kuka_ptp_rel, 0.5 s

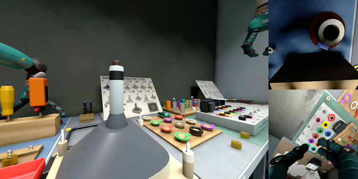R joints 130 94 -70 55 83 -111 -71, 513 -606 342, 16 -13 -98, 51 86 -3, 19, tips 0 -19 145, 12 18 146, -12 18 146. L joints 114 69 -96 65 -76 77 -59, 628 377 48, 0 3 -100, 21 -98 -3, 126, tips 0 102 126, 12 -102 129, -12 -102 129. Torso joints 364. Base. Head -7 2. Camera 183 -11 195, 99 -12 -4, -12 -99 0

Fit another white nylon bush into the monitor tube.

R: GRIP(19.5)
L: PTP_REL {A1 -1.23, A2 0.32, A3 0.00, A4 -0.14, A5 -0.14, A6 -1.08, A7 -0.69}
